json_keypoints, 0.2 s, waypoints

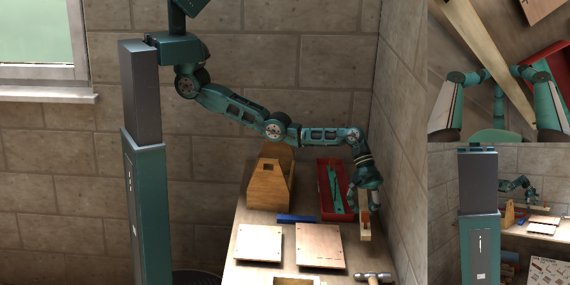R 497 -500 73, 8 -6 -100, 11 99 -5, 34, tips 0 -23 150, 26 15 153, -19 11 150. Base. Camera -508 -1660 921, 34 86 -38, 93 -38 -1
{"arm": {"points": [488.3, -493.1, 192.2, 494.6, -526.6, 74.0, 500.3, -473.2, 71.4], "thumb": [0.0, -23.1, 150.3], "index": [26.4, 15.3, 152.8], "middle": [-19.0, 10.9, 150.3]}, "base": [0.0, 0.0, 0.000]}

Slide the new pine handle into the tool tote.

{"arm": {"points": [487.8, -492.6, 212.4, 494.8, -518.7, 93.9, 499.0, -479.8, 92.0], "thumb": [0.0, -18.8, 148.4], "index": [11.0, 6.2, 146.7], "middle": [-10.7, 6.2, 146.7]}, "base": [0.1, 0.0, 0.000]}
